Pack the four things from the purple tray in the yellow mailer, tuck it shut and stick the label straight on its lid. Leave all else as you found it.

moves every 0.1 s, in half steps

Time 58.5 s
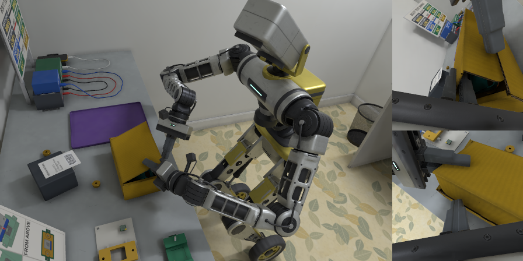C541 R483680424472576442410500543000e483662523 L469677415427519566535593512007e576691376

R502448508
R481440505 L502504501
R450450509
R422474516
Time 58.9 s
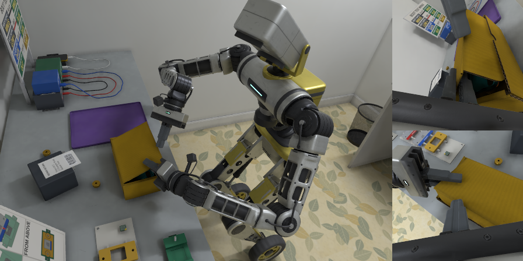C541 R478670426472576442410500543000e481656523 L469677415427519566535593512007e576691376

R428498519
R447516517
R483518509500500500500
R496510502
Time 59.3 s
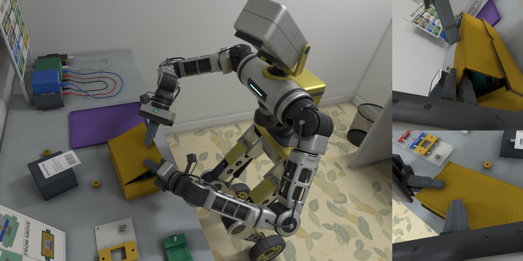C541 R468671429472576442410500543000e481656528 L469677415427518566534593512007e577692376

hold
hold
L502502501500500500510
L500502500500500500509
hold
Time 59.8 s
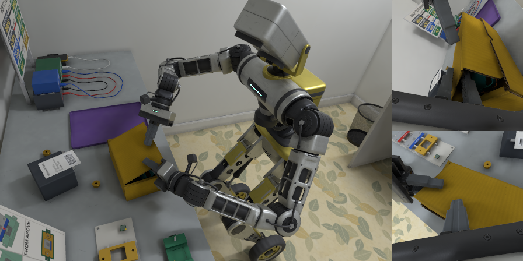C541 R468671429472576441410500543000e481656528 L469677415427518566534593512016e577692376

hold
L500498496500500500507
L509502477e508502498
L518506459
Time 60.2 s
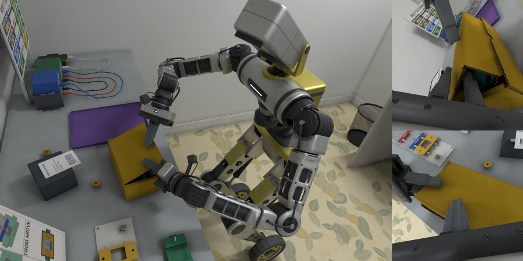C541 R468671429472576441410500543000e481656528 L470677413427518566534593512024e578692376

L521504445501500498500
R502506501 L519498437502500497500
R506516501 L514490438502500492500
R512528503 L511484448505500489500
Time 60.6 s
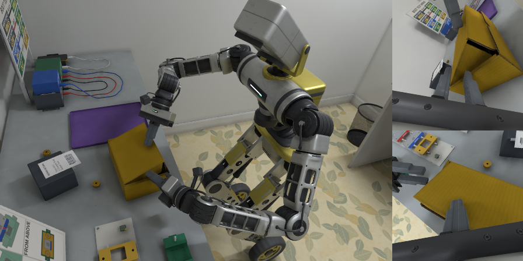C541 R468673429472576442410500543000e481657529 L474677400428520566537592513023e582689372

R515534502 L505486468502500492500
R513532501
R509530501
R507528500
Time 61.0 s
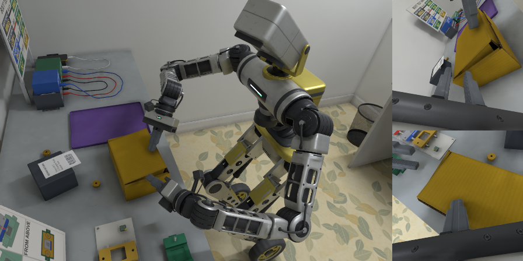C541 R471679430472576442410500543000e482660530 L475675396429521567541590514023e581687370

R507528500
R507524500
R503514499
hold
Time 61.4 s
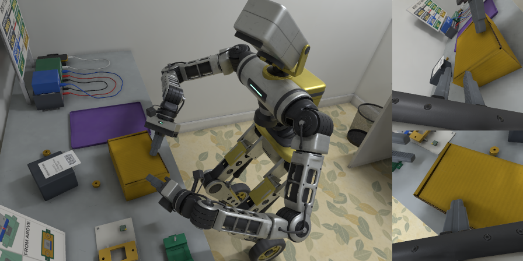C541 R472684430472576442410500543000e483663530 L475675396429521567540590514023e581687370

hold
R493470503500496500500 L474492512500492496503
R486442508498490499500 L445486525498484492507
R469444516496478500500 L425486539496478491500
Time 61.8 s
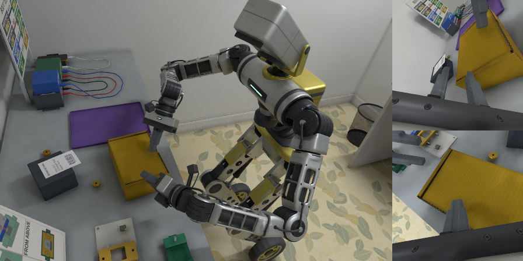C541 R471678430474576440408501540000e482660531 L469674399426524562542589516030e577686370

R458464523495468501500 L418494546497476489505e433492522
R453472528493464500500 L415498551497474489500e426494533
R453472528490464501500 L414500553496472488505e424492540
R453472528492464502500 L416504554496472488500e422490548
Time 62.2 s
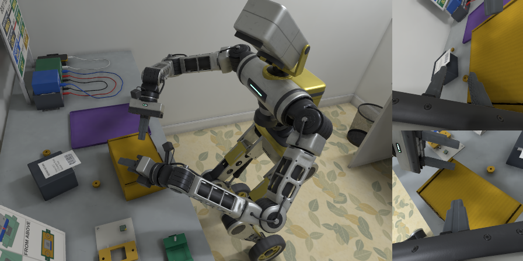C541 R461671436490573432401502516000e482656539 L451673410418532547546586522040e561684376

R452474529492464502500 L416504554497474489504e422488560
R453474528493462500500 L416504554497474489500e421484569
R453476528495464501500 L417504555497472489505e422478574
R458478526495466501500 L418506554496472488500e426470579
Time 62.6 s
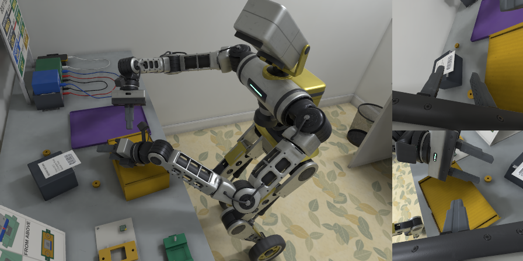C541 R450665442509569428401501488000e481654538 L432674422413540530548582530049e544680390

R465480523495472501500 L418506546496472488505e429458583
R480488514495482501500 L420508536497474489500e434444574
L427512521497474489503e441428555
L439516496497478489500e453424532
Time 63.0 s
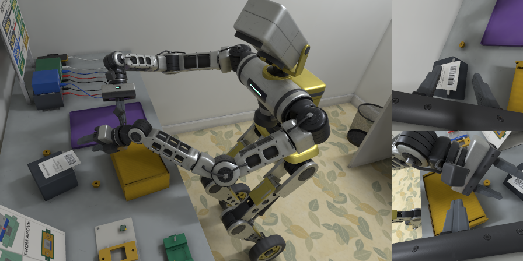C541 R446662446520566428403500474000e480652535 L417675429413547514549579536057e530668405

L452516475498482492500e464430520
L472512476
L492504490498496499500
R500500500
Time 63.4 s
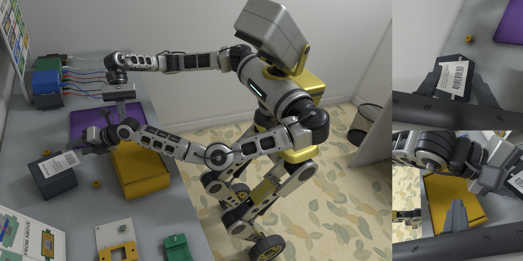C541 R446662445519566428403500474000e480652535 L408678426414551504548578540057e525659408

hold
hold
hold
L490512489
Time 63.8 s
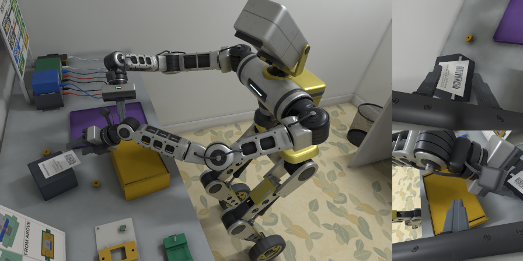C541 R446662445519567428403500474000e480652535 L408678426414551504548578540057e525659408

L479520480501502498500e488468509
L475520480e485456517
L479516480e484456526
L490508489
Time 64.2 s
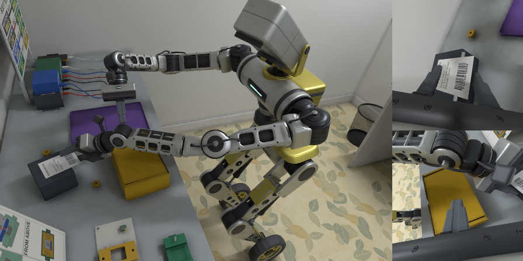C541 R446662445519567428403500474000e480652535 L403682421415552505549577540057e522651412

L499496497499500502480
L505494503
L507496504500500500461
L503498502
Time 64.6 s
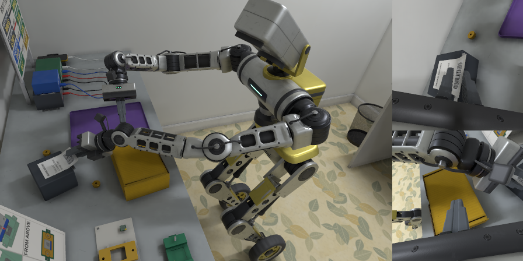C541 R446662445519566428403500474000e480652535 L405681422414552505549578540017e523652410

L502500501500498500483
L502496504
hold
hold
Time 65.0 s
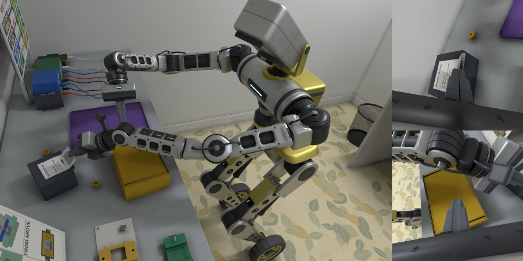C541 R446662445519567428403500474000e480652535 L405680423414551504548578540000e523653409

hold
hold
L503480502
L511454505501502498500
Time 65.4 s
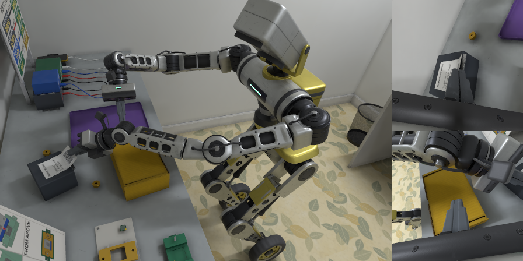C541 R446662445519566428403500474000e480652535 L405677423414551504548578540000e523653408

L529436506500504500500
L551434508500506500500
L570446505500506500500
L580458507501508498500
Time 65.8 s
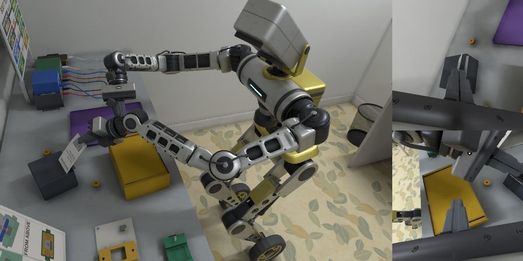C541 R446662445519566428403500474000e480652535 L418665424414551508550578538000e528656395

L588472509501512498500
L593486512500514500500
L596498511500514500500
L596502511500516500500
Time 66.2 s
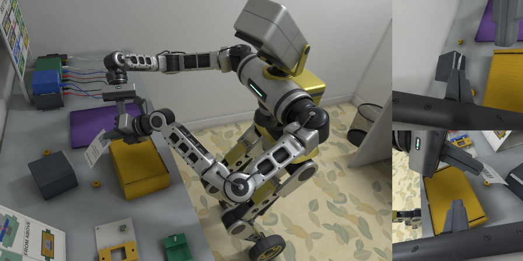C541 R446662445519566428403500474000e480652535 L438662427416551516553578533000e537662381

L595502513501516498500
L593502512501514498500
L581502509500512500500
L563502508500510500500
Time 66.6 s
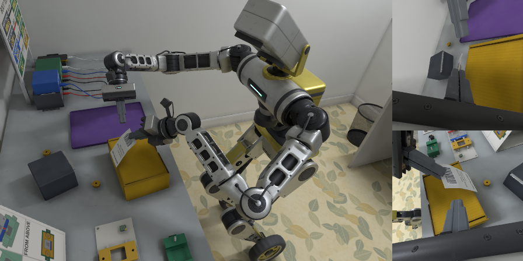C541 R446662445519566428403500474000e480652535 L457662429417551524556578527000e548666372

L535502507
hold
L500500500499502497500
hold
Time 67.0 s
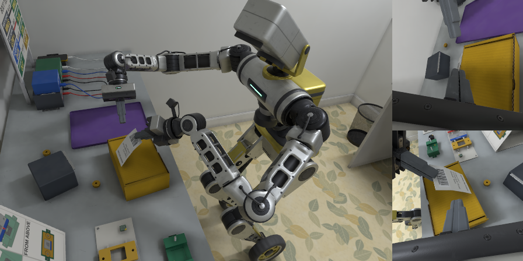C541 R446662445519567428403500474000e480652535 L460662429419552526558577526000e550667370

L500498500500500500500
L500500500
hold
L502504501
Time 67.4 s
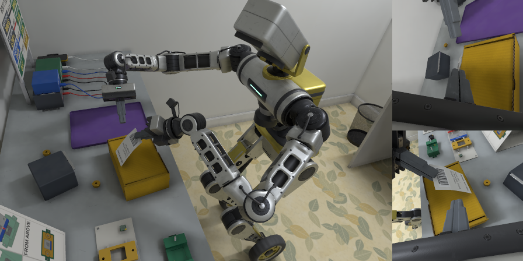C541 R446662445519567428403500474000e480652535 L460662429418552526557578526000e550667370

L510516503502502501500
L519528507
L524534510
L523532512
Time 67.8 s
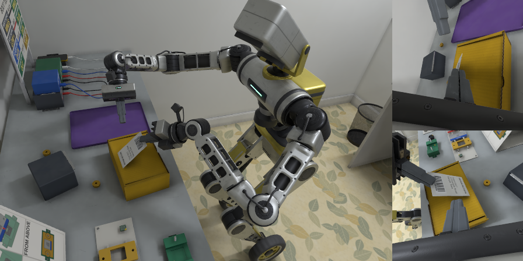C541 R446662445519567428403500474000e480652535 L464668431418551527557578526000e554670369

L518530509
R500502496502500501500 L513528506
R504514479503498502500 L510526506
R508528460507494504500 L509524505
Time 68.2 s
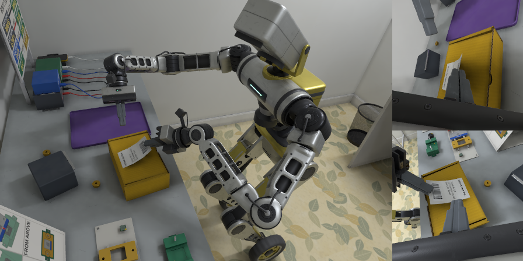C541 R446664442519568429404499473000e480652533 L467674433418551527557578526000e557674369

R511540443509490505500 L505524503
R514546434511488505500 L504522500
R514550431511488505500 L503520499
R512548437510490506500 L502518501
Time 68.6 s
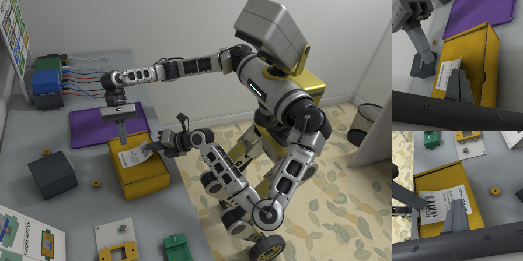C541 R449675428523574437407499464000e479652520 L468679433418551527557578526000e559676370

R509542454508494507500 L502512501
R504538474504496505500 L500504500
R502532489
R501526498
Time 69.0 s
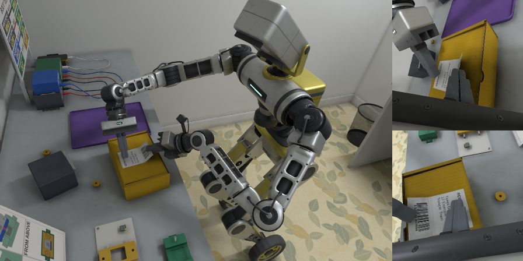C541 R450682423523577440408497462000e480653513 L468680433418551527557578526000e560677370

R500514500
hold
hold
L500498500500500500510
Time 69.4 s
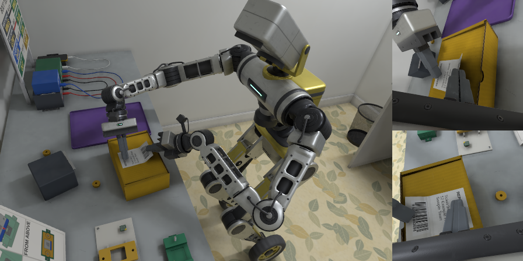C541 R450683423523576440408497462000e481654513 L468680433419551527557577526000e560677370

hold
hold
hold
L503498499
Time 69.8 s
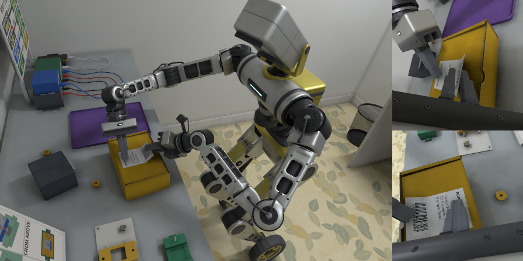C541 R450683423523576440408497462000e481654513 L468680433418551527557578526010e560677370

L515490495
L528480489
L530470481
R502502501501500498510 L528462470500502500517
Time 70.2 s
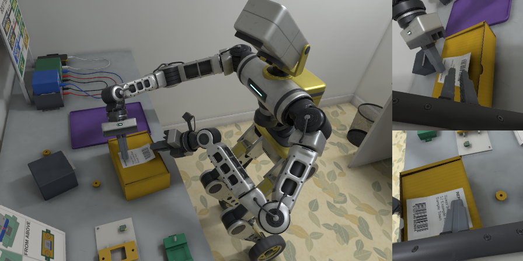C541 R450683423523576440408497462000e481654513 L473675430419551527557578526011e563675367

R516492508 L521462454503508499500
R535482516500500500517 L515462437505514496531
R555484524 L512464426508520495500
R566496530 L508468421510524495528
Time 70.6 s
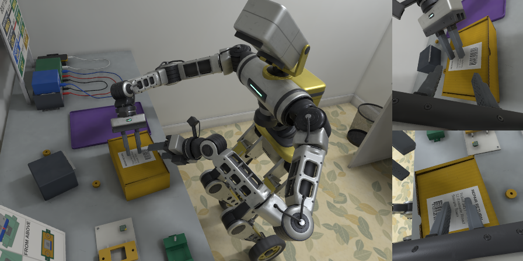C541 R459681427523576440408497462027e480656520 L477667416424552539562575522069e572665356

R546514521 L508470418510524495500
R519524507 L509470419510524495517
R504518500 L507474430509522496500
L506478448507518497500
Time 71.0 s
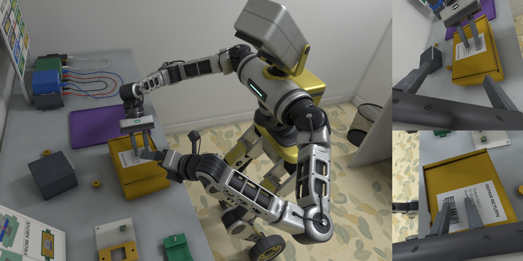C541 R463684429523576439408497462027e481659526 L478660399433551554568571517100e580658351

L505488473504510498500
hold
L500502500
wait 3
L499502502
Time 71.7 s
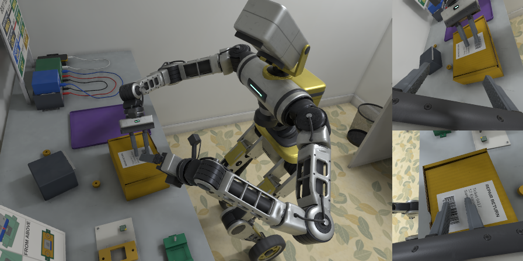C541 R463684429523576439408497462027e481659526 L479659397435551557569571515100e580658351

hold
L500502500
hold
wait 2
R500480500
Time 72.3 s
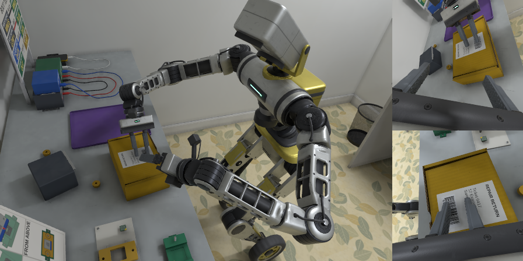C541 R463684429523576439408497462027e481659526 L479660397435551557569571515100e580658351

R498454503501500498515
R489438519500504500500
R475440537498510499536
R463450553498514499500
